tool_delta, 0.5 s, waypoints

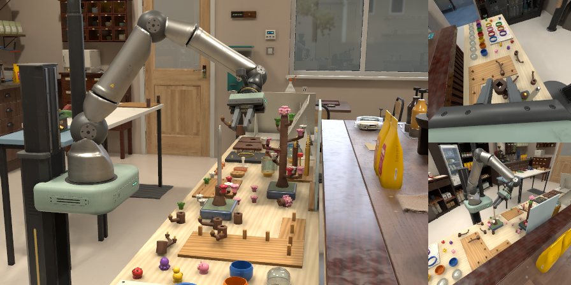R 79 236 1444, -25 62 -75, -92 9 38, 27. Camera 526, 0 19 98, 100 0 0

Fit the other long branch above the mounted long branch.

R525566465487497497474
